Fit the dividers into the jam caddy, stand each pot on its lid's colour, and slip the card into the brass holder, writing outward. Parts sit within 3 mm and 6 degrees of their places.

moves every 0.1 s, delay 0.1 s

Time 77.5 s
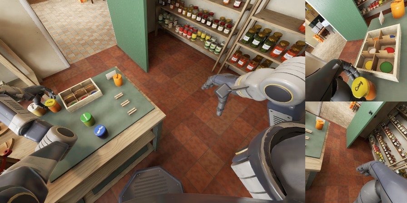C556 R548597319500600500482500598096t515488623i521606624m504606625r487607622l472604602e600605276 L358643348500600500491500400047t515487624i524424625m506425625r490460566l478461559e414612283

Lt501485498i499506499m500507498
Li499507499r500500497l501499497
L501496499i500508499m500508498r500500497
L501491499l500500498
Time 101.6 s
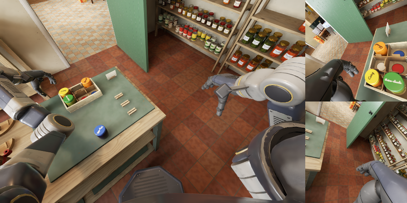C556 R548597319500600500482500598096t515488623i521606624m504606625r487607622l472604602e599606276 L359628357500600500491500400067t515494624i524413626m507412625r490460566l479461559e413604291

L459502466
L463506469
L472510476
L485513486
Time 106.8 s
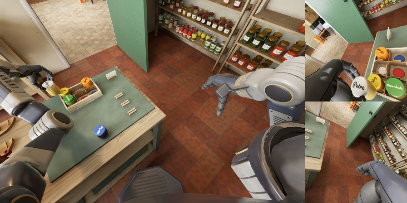C556 R549597319500600500482500598096t515488623i521606624m504606625r487607622l472604602e600605276 L368622364500600500491500400045t515484624i524424625m506424625r490459557l478459552e416601294

L538501528
L531500523
L521499515
L511499507
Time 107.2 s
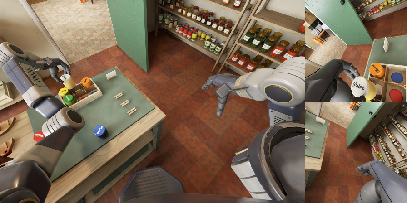C556 R549597319500600500482500598096t515488623i521606624m504606625r487607622l472604602e599605276 L382622374500600500491500400045t515484624i524424625m506424625r490457556l478458551e422602296

L504499502
hold
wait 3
L499499498
hold
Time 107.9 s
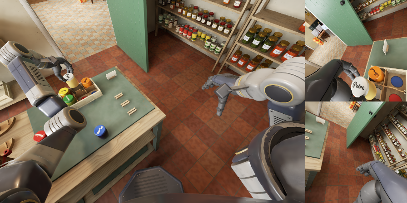C556 R549597319500600500482500598096t515488623i521606624m504606625r487607622l472604602e600605276 L383622375500600500491500400045t515484624i524424625m506424625r490457556l478458551e423602296

hold
hold
L500504499
L500510499
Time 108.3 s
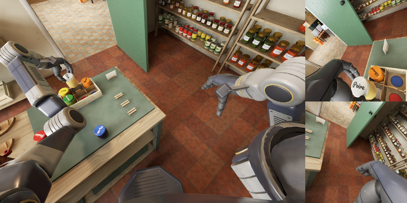C556 R549597319500600500482500598096t515488623i521606624m504606625r487607622l472604602e600605276 L383622375500600500491500400045t515484624i524424625m506424625r490457556l478458551e423602296

L500519498
L500526498
L500529498
L500527499e505507496
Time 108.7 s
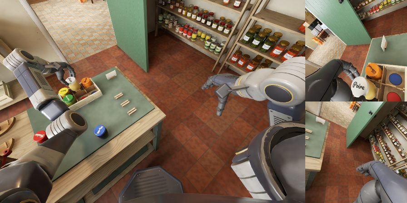C556 R548597319500600500482500598096t515488623i521606624m504606625r487607622l472604602e600605276 L383633375500600500491500400045t515484624i524424625m506424625r490457556l478458551e424606293

L500520499
L501513499
L500505499
L500501499
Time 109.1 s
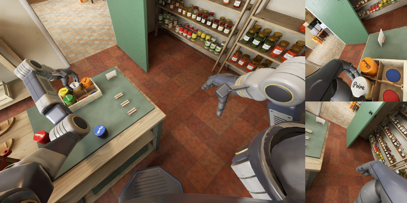C556 R549597319500600500482500598096t515488623i521606624m504606625r487607622l472604602e600605276 L383641375500600500491500400045t514484624i524424625m506424625r490457556l478458551e425608292

hold
hold
hold
hold
hold
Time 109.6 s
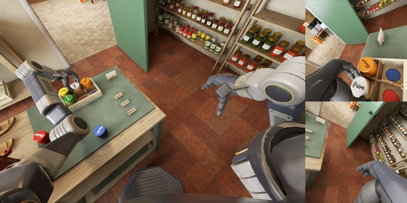C556 R548597319500600500482500598096t515488623i521606624m504606625r487607622l472604602e600605276 L382641375500600500491500400045t514484624i524424625m506424625r490457556l478458551e425607292

hold
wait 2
Lt501493499i499504499m500503499
Lt500499500i500501500m500501500
L500500499t500501500i500498500m500498500
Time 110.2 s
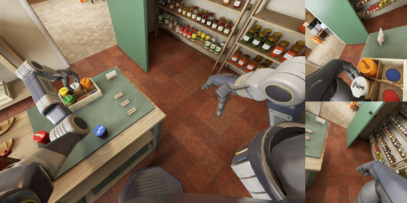C556 R548597319500600500482500598096t515488623i521606624m504606625r487607622l472604602e600605276 L382641375500600500491500400046t515485624i524424625m506424625r490457556l478458551e425607292

Lt500502500i500497500m500497500
Lt500503500i500496500m500496500
Lt500508500i500492500m500491500r500501502l500501501
Li500492500m500491500r500500504l501503503
Lr500501503l500501504
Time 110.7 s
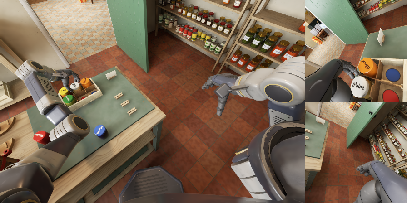C556 R548597319500600500482500598096t515488623i521606624m504606625r487607622l472604602e600605276 L382641375500600500491500400062t514492624i524415625m506415625r490458558l478459552e425608292

Lt501502500r500502506l500501503
Ll501501505
Lr500500503
L500498499r500500502l501500504
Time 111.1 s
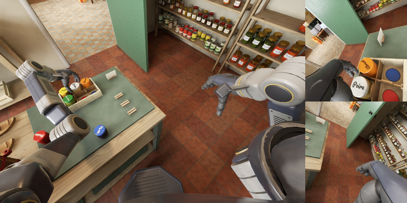C556 R548597319500600500482500598096t515488623i521606624m504606625r487607622l472604602e600605276 L382641375500600500491500400066t515494624i524413625m506413625r490460563l479461557e425608292

L500496499r500500502l500500502
L500493499
L500489499
L500484499r500500501
